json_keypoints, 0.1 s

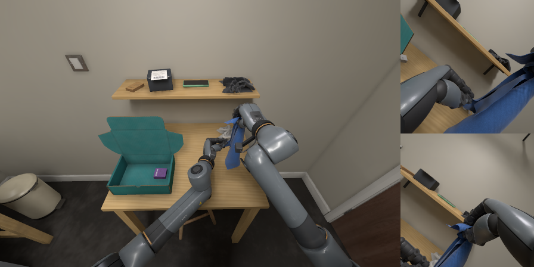R 595 -142 1116, 67 12 -74, 73 13 68, 0, tips 15 43 122, 24 56 124, 6 57 125, -13 51 121. L 613 -110 976, 50 -85 -18, -86 -51 -1, 0, tips 14 -44 124, 24 -50 125, 6 -51 126, -13 -47 121. Base. Head 0 42. Camera 134 0 1461, 74 0 -67, 0 -100 0
{"right": {"points": [515.5, -156.2, 1204.8, 588.2, -143.3, 1109.7, 602.7, -140.7, 1123.2], "thumb": [15.5, 43.0, 122.2], "index": [24.3, 56.5, 124.4], "middle": [5.6, 57.3, 124.6], "ring": [-13.0, 51.4, 120.8]}, "left": {"points": [553.1, -8.4, 997.7, 604.4, -115.2, 976.1, 621.7, -105.1, 976.2], "thumb": [14.4, -44.1, 123.5], "index": [23.7, -49.9, 124.8], "middle": [5.6, -50.7, 125.8], "ring": [-12.6, -47.3, 121.3]}, "base": [0.0, 0.0, 0.000], "head": [0.000, 0.734]}

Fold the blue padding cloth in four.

{"right": {"points": [515.4, -156.1, 1204.9, 588.0, -143.2, 1109.7, 602.9, -140.7, 1123.5], "thumb": [17.6, 52.0, 119.1], "index": [23.3, 49.3, 121.5], "middle": [5.6, 52.4, 122.5], "ring": [-13.1, 51.4, 120.8]}, "left": {"points": [553.1, -8.3, 997.7, 604.4, -115.1, 976.1, 621.7, -105.0, 976.2], "thumb": [21.1, -72.7, 109.7], "index": [22.0, -33.6, 117.5], "middle": [5.6, -39.4, 119.8], "ring": [-13.1, -47.7, 121.3]}, "base": [-0.1, 0.0, 0.000], "head": [-0.002, 0.733]}
